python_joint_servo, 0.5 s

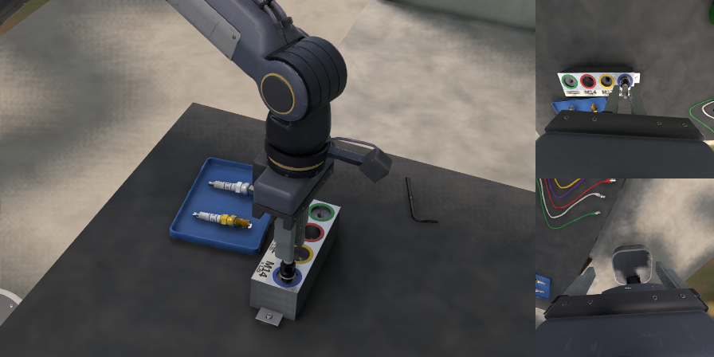R joints -34 39 13 68 -22 89 49, 441 57 279, 0 0 -100, 0 -100 0, 110. L joints 50 33 14 66 -25 70 -167, 426 592 106, 0 0 -100, 72 -69 0, 18. Torso joints 458. Camera 1050 360 751, -73 24 -64, 28 96 3
right.servo_j([-0.599, 0.675, 0.229, 1.186, -0.383, 1.558, 0.853])
right.gripper.move(0.110)
left.servo_j([0.879, 0.575, 0.251, 1.156, -0.428, 1.220, -2.908])
left.gripper.move(0.018)
torso.move(0.458)

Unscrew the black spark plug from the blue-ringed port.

left.servo_j([0.881, 0.574, 0.250, 1.155, -0.427, 1.221, -2.908])
left.gripper.move(0.000)
